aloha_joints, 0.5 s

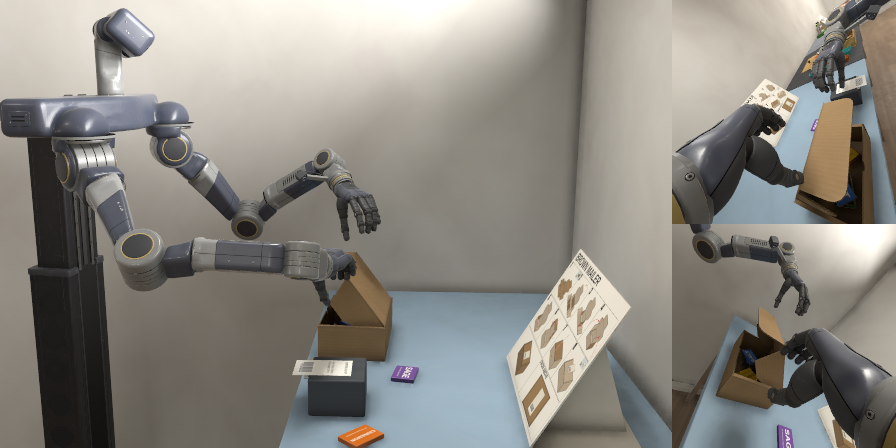R joints 35 60 -64 48 121 -76 -88, 589 -109 1043, 6 54 -84, 9 83 54, 58, tips 15 11 125, 21 83 125, 4 85 125, -12 82 122, -27 84 109. L joints 34 48 -35 83 68 -75 -37, 594 142 1114, 20 -31 -93, -59 72 -37, 80, tips 15 0 125, 21 -94 126, 4 -94 126, -13 -94 122, -28 -96 107. Torso joints 691. Base. Camera 917 -1586 1486, -21 96 -20, 98 21 -1
[0.597, 0.830, -0.611, 1.441, 1.195, -1.318, -0.646, 0.83, 0.015, 0.000, 0.125, 0.021, -0.094, 0.126, 0.004, -0.094, 0.126, -0.013, -0.094, 0.122, -0.028, -0.096, 0.107, 0.607, 1.054, -1.109, 0.845, 2.113, -1.331, -1.528, 0.60, 0.015, 0.011, 0.125, 0.021, 0.083, 0.125, 0.004, 0.085, 0.125, -0.012, 0.082, 0.122, -0.027, 0.084, 0.109, 0.691, 0.000, 0.000, 0.000]

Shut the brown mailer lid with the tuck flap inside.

[0.490, 0.937, -0.732, 1.586, 0.807, -1.389, -0.054, 0.83, 0.015, 0.000, 0.125, 0.021, -0.094, 0.125, 0.004, -0.095, 0.126, -0.013, -0.095, 0.122, -0.028, -0.096, 0.107, 0.577, 0.978, -1.103, 0.786, 2.084, -1.312, -1.623, 0.43, 0.015, 0.019, 0.125, 0.021, 0.074, 0.125, 0.004, 0.075, 0.125, -0.012, 0.075, 0.122, -0.027, 0.077, 0.109, 0.691, 0.000, 0.000, 0.000]
